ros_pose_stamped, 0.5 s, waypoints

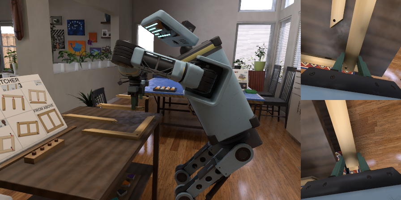R 399 -290 904, 1 -1 -100, -14 -99 0, 37. L 398 3 905, 1 1 -100, -14 -99 -1, 37. Base. Camera 192 1168 1201, 10 -97 -21, -99 -11 3
right_pose: {position: {x: 0.3994, y: -0.2899, z: 0.9040}, orientation: {x: 0.998, y: -0.069, z: 0.005, w: 0.003}}
right_gripper: {position: 0.0371}
left_pose: {position: {x: 0.3981, y: 0.0031, z: 0.9045}, orientation: {x: -0.998, y: 0.069, z: -0.003, w: 0.005}}
left_gripper: {position: 0.0373}
base: {forward: 0.0000, left: 0.0000, turn_left: 0.000}

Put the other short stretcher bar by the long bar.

right_pose: {position: {x: 0.3993, y: -0.2898, z: 0.9040}, orientation: {x: 0.998, y: -0.069, z: 0.005, w: 0.002}}
right_gripper: {position: 0.0004}
left_pose: {position: {x: 0.3883, y: -0.0662, z: 0.8542}, orientation: {x: -0.998, y: 0.069, z: -0.006, w: 0.001}}
left_gripper: {position: 0.0274}
